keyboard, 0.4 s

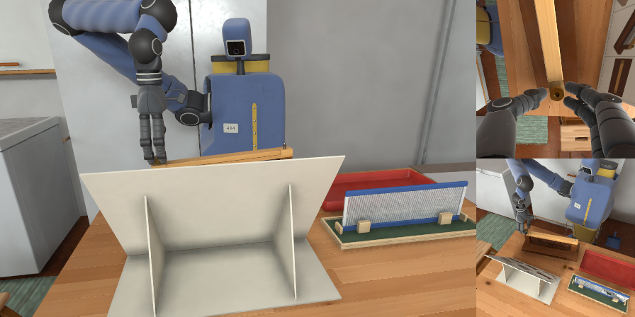R -218 239 737, 0 100 1, 10 1 -99, 30, tips 0 -27 177, 15 26 178, -15 26 178. Base. Camera 1283, -1 33 94, 100 2 0

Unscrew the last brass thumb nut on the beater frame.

> e3 x11 thumb 0 5 0 index 0 -5 0 middle 0 -6 0
